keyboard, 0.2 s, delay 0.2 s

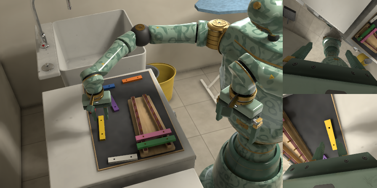R -223 972 941, 3 100 0, -99 2 -11, 37. L 234 728 641, 0 100 0, -62 0 79, 110. Base. Camera 1056, -4 67 74, 100 6 0

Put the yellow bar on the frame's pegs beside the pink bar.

R> f2
